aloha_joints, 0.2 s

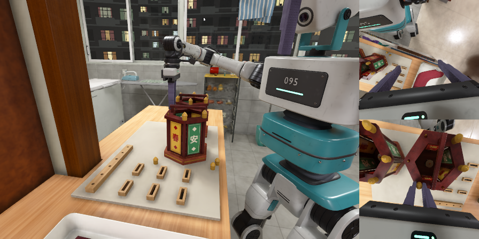R joints 119 61 -104 101 -74 98 -112, 439 -328 221, 1 0 -100, 47 88 0, 20. L joints 160 36 -116 90 -35 110 -129, 329 201 455, 0 0 -100, 0 100 0, 128. Torso joints 366. Base. Camera 645 440 442, -28 -90 -34, -95 30 1
[2.798, 0.623, -2.030, 1.572, -0.619, 1.920, -2.253, 1.00, 2.084, 1.062, -1.820, 1.768, -1.298, 1.718, -1.959, 0.15, 0.366, 0.000, 0.000, 0.000]

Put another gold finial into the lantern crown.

[2.799, 0.623, -2.029, 1.569, -0.619, 1.922, -2.253, 1.00, 2.082, 1.058, -1.820, 1.764, -1.294, 1.723, -1.959, 0.29, 0.366, 0.000, 0.000, 0.000]
